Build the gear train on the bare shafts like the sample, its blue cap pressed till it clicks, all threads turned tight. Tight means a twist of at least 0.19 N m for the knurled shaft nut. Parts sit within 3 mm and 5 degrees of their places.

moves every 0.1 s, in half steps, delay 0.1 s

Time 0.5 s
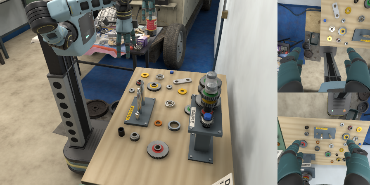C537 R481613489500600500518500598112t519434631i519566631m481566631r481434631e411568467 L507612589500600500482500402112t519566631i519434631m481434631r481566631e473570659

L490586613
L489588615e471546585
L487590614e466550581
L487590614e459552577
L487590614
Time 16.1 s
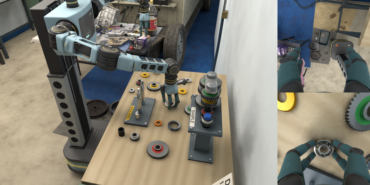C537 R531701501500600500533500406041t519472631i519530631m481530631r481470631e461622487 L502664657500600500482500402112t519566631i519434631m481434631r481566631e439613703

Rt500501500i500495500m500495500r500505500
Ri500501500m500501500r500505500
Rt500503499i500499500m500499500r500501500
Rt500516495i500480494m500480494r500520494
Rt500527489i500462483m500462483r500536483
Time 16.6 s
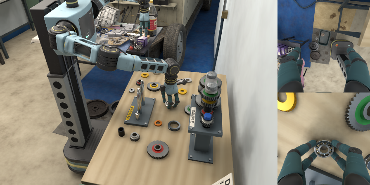C537 R531701501500600500533500405037t519474631i519528631m481528631r481475631e461622487 L501664657500600500482500402112t519566631i519434631m481434631r481566631e439613703

R499498502t500530485i500456475m500456475r500541476
R499484502i500456475m500456475r500541476
R499466502t499529486i500456474m500456474r500541476
R493434500500496500500i500455473m500455473r500541475
R484406496500492500500t499529486i500454472m500454472r500542474
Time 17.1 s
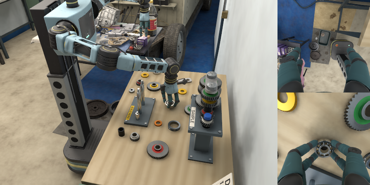C537 R531700501500600500533500405030t519479630i519525631m481525631r481478630e461621486 L502664657500600500482500402112t519566631i519434631m481434631r481566631e439613703

R468386489500484500500t499531484i500453469m500453469r500544471e466434438
R451380482500478500500
R435384473499472502500
R420390467499468502500
R409400462500464503500
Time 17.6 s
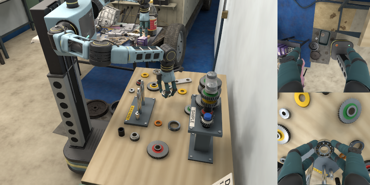C537 R525679498501600500542499409030t519478630i519525631m481525631r481478630e454610476 L502664657500600500482500402112t519566631i519434631m481434631r481566631e439613703

R402408459500462503500
R396414457500462503500
R394420456500464503500
R397430458500470503500
R403448460500474503500
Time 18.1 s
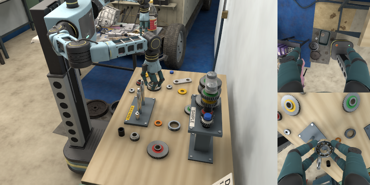C537 R506661490501600500563499423030t519478630i519525631m481525631r481478630e436603461 L501664657500600500482500402112t519566631i519434631m481434631r481566631e439613703

R425476468
R446502479499488502500
R471514489
R486514495
hold
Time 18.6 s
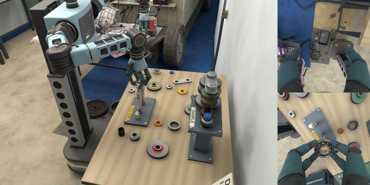C537 R492656484501600500572499431030t519478630i519525631m481525631r481478630e422603455 L501664657500600500482500402112t519566631i519434631m481434631r481566631e439613703

hold
hold
Rt499530485
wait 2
R501510506
R501522506
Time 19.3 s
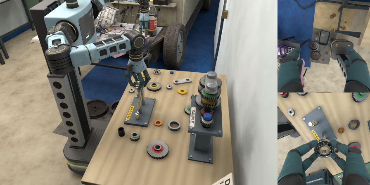C537 R491657483500600499573499431030t519478630i519525631m481525631r481478630e422604455 L501664657500600500482500402112t519566631i519434631m481434631r481566631e439613703

R499532504
R499538504
R499540504
R500544503
R500546503e492506497
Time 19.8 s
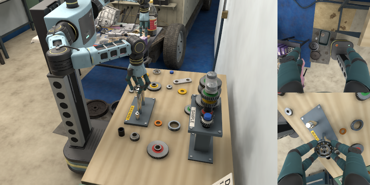C537 R491663483500600499573499431030t519478630i519525631m481525631r481478630e422605455 L501664657500600500482500402112t519566631i519434631m481434631r481566631e439613703

R500548503
R500546503
R500560503t499531484i500454471m500453471
R502570501
R502572501
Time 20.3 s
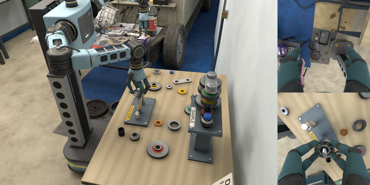C537 R491669484501600499573498431030t519479630i519525631m481525631r481478630e422606455 L501664658500600500482500402112t519566631i519434631m481434631r481566631e439613703

R500572500
R499570502
R499568502
R502562501
hold
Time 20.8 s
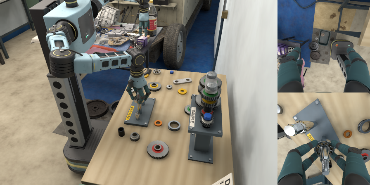C537 R491677484501600499573498431030t519479629i519525631m481525631r481478630e423609455 L501664658500600500482500402112t519566631i519434631m481434631r481566631e439613703

hold
R500528503
hold
hold
hold
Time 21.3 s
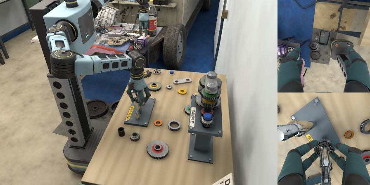C537 R491681484501600499572498431030t519479629i519525631m481525631r481478630e424609455 L501664657500600500482500402112t519566631i519434631m481434631r481566631e439613703

R502510501t500517494i500473490m500473490r500525490
R502496501t500499500i500499500m500499500r500499500
R502474501t500498500i500502500m500502500r500498500
R502446501t500496500i500504500m500504500r500496500
R500406503t499490500i500510500m500510500r500490500
R498378506500502500500t499489501i500509500m500509500r500489500
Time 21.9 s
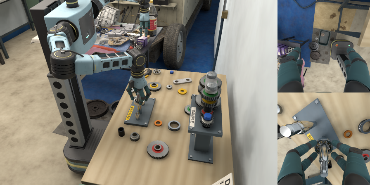C537 R491676483500600499573499431037t520475630i519528631m481528631r481475630e423609455 L502664657500600500482500402112t519566631i519434631m481434631r481566631e439613703

R498364513500506500500i500506500m500506500
R500364524502510501500e498462503
R501390547502518501500e511464508
R501426574500524503500e523468512
R501480602499534502500e537480517
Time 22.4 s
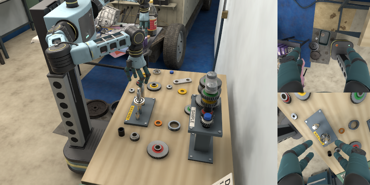C537 R491652488501600500568500427054t519465631i519535631m481535631r481465630e423602455 L501664657500600500482500402112t519566631i519434631m481434631r481566631e439613703

R501522622499544502500r500500501
R501556629500552500500
R501572632500556500500
R500582630503560500500
R499584632503560500500
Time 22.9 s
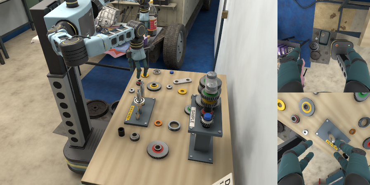C537 R491657511500600499542499409054t519465631i519535631m481535631r481464631e434600461 L501664657500600500482500402112t519566631i519434631m481434631r481566631e439613703

R499584632501562498500e573514553
R499584632501560498500
R500588630501558498500
R500590626503556500500
R499598618503550500500
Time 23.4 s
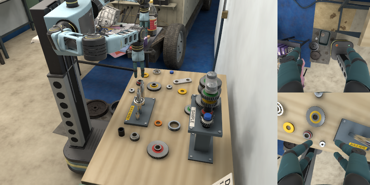C537 R491673536500600499502499400054t519465631i519535631m481535631r481464631e451602473 L501664657500600500482500402112t519566631i519434631m481434631r481566631e439613703

R498604605501544498500
R499598580501532498500
R499586553501520498500
R500558527
R501534513501504498500
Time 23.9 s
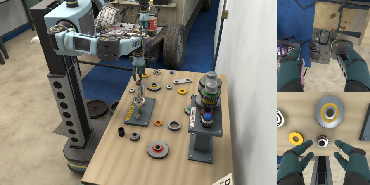C537 R491691553499600499478499403054t519465631i519535631m481535631r481464631e462612488 L501664657500600500482500402112t519566631i519434631m481434631r481566631e439613703

R501516506
hold
hold
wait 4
R502502501
hold
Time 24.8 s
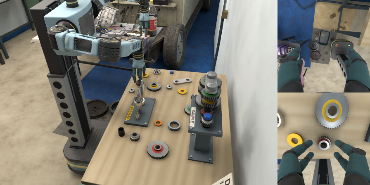C537 R491694554500600500477500403054t519465631i519535631m481535631r481464631e463614490 L501664657500600500482500402112t519566631i519434631m481434631r481566631e439613703

hold
R502522501t500505500i500495500m500495500r500505500
R502540501
R502550501t500505500i500495500m500495500r500505500
R502544501t500505500i500495500m500495500r500505500
R502530501t500505500i500495500m500495500r500505500
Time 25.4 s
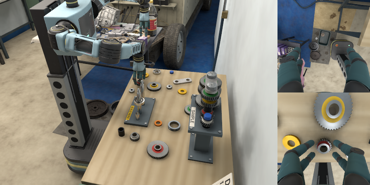C537 R491699553500600500477500403045t519470631i519531631m481531631r481469631e463616490 L501664657500600500482500402112t519566631i519434631m481434631r481566631e439613703

Rt500505500i500495500m500495500r500505500
Rt500505500i500495500m500495500r500506500
Rt500505500i500495500m500495500r500506500
Rt500505500i500495500m500495500r500506500
Rt500505500i500495500m500495500r500506500
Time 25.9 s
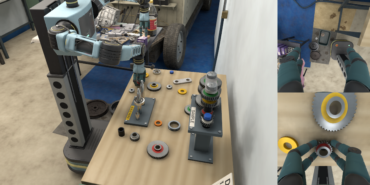C537 R491702553500600500477500403031t519477631i519524631m481524631r481476631e463618491 L501664657500600500482500402112t519566631i519434631m481434631r481566631e439613703

Rt500505500i500495500m500498500r500506499
Rt500501500i500499500r500503499
Rt500511496i500481493m500480493r500519493
Rt500522490i500465482m500464482r500535482
Rt500529484i500456472m500456472r500543472
Ri500459473
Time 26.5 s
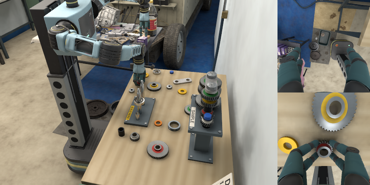C537 R491702553500600500477500403022t519481630i519520631m481520631r481480631e463618491 L501664657500600500482500402112t519566631i519434631m481434631r481566631e439613703

Rr500542472
R499498502m500459473
R499484502t498525487
R499464502
R500432500502502501500
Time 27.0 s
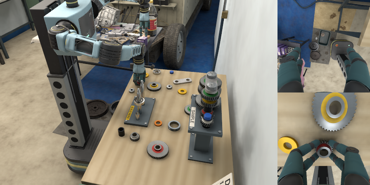C537 R491701553500600500477500403019t520483629i519519630m481519630r481481631e463618491 L501664657500600500482500402112t519566631i519434631m481434631r481566631e439613703

R502402494502506501500e486446465
R501380481500518500500e475434452
R501372461500532500500e465430445
R500380438499544502500
R499392416499554502500
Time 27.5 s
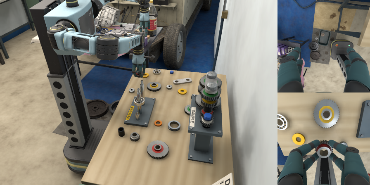C537 R491685551500600501472501404019t520483629i519519630m481519630r481481631e461608485 L502664657500600500482500402112t519566631i519434631m481434631r481566631e439612703

R499410396499562502500
R500426380499568502500
R500440370499572502500
R501450365499574502500
R499454364499574502500
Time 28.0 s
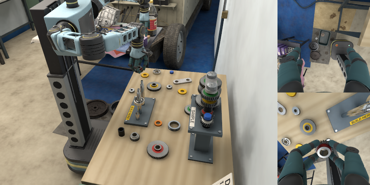C537 R492665530500600501434501425019t520483629i519519630m481519630r481481631e448600471 L501664657500600500482500402112t519566631i519434631m481434631r481566631e439613703

R499456364499572502500
R499456361499570502500e408502446
R499458361499566502500e414504455
R499468364497558500500e416502462
R499482371497550500500
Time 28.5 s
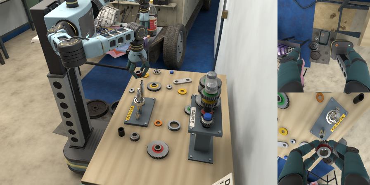C537 R491656503500600501407501464019t520483629i519519630m481519630r481481631e431600459 L501664657500600500482500402112t519566631i519434631m481434631r481566631e439613703

R499502398497536500500
R500520431499524502500
R500524463
R500520483
R502508494498502499500
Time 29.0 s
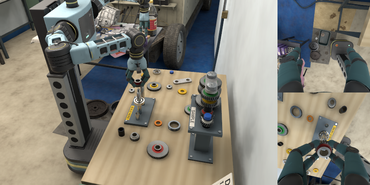C537 R491656484500600501401500488019t520483629i519519630m481519630r481481631e422602455 L501664657500600500482500402112t519566631i519434631m481434631r481566631e439613703

Rt498524488i501459473m501459472r501542472
hold
Ri501459473m501459472r501541472
Ri501460473m501459473r501541472
Ri501459473m501459473r501541472
R500508503i501459473m501459472r501541472
R500518503i501460473m501459472r501541472
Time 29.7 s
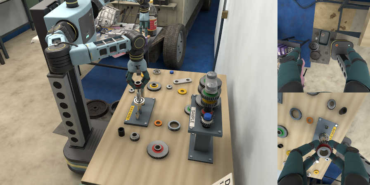C537 R491657483500600500401500489019t520483629i519519630m481519630r481481631e422602455 L501664657500600500482500402112t519566631i519434631m481434631r481566631e439613703

R500530503i501460473m501459472r501541472
R500538503i501460473m501459472r501541472
R500544503i501460473m501459472r501541472
R500548503i502460473m501459472r501541472
R499556504i502460473m502459472r502541472
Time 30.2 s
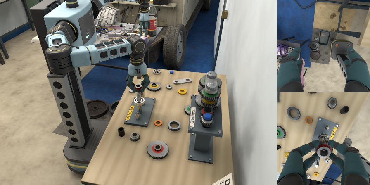C537 R492662483500600500401500489019t520483629i519519630m481519630r481481631e422604455 L501664657500600500482500402112t519566631i519434631m481434631r481566631e439613703

R499570504i502460473m502459472r502541472
R500574503i502460473m502459472r502541472
R502566501i502460473m502459472r502541472
R500546500i502460473m502459472r502541472
Ri502459473m502459472r502541472
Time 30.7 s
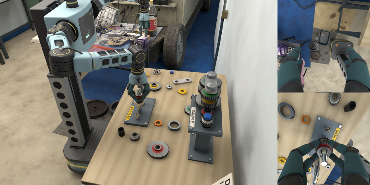C537 R492675483500600500401500489019t520483629i519519630m481519630r481481630e423607455 L501664657500600500482500402112t519566631i519434631m481434631r481566631e439613703

Ri502460473m502459472r502541472
Ri502460473m502459472r502541472
R500504503i502460473m502459472r502541472
Ri502460473m502459472r502541472
Rt499519492i502467482m502467482r502533482
R500502503t499507498i501488496m501488496r501512496
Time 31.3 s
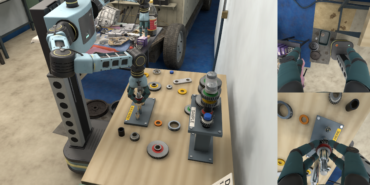C537 R491677483500600501401500489019t520483629i519519630m481519630r481481630e423608455 L501664657500600500482500402112t519566631i519434631m481434631r481566631e439613703

R500498500t500499500i500501500m500501500r500499500
R500492500504500501500t500497500i500503500m500503500r500497500
R500484500509500501500t500496500i500504500m500504500r500496500
R500476500520500502500
R500470500531500505500
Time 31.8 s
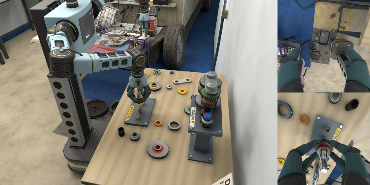C537 R491676483500600503401500489028t520479630i519523630m481524631r481476631e423608455 L501664657500600500482500402112t519566631i519434631m481434631r481566631e439613703

R500470503541500505500i500502500m500501500r500499500
R501474506545500506500t499498500i500502500m500501500r500498500
R500480510548500505500t499497501m500502500
R500484510550500506500t499497501i500502500
R500488510548500505500
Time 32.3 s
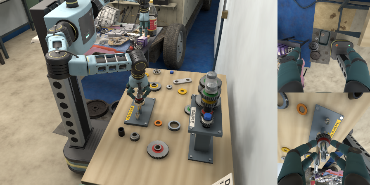C537 R491670484496595531401500489033t519476630i519525631m481525631r481474631e420608454 L501664657500600500482500402112t519566631i519434631m481434631r481566631e439613703

R501492508546500504500
R501496506542500503500t500499500
R502498501536500504500
R500498500525502503500
R502500501e501500498
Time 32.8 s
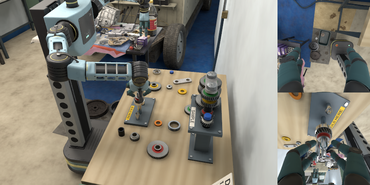C537 R491669485494583555401500489036t519474631i519526631m481526631r481474631e420611454 L501664657500600500482500402112t519566631i519434631m481434631r481566631e439613703

hold
hold
hold
hold
R499514502t500504500i500496500m500496500r500505500
R499528502
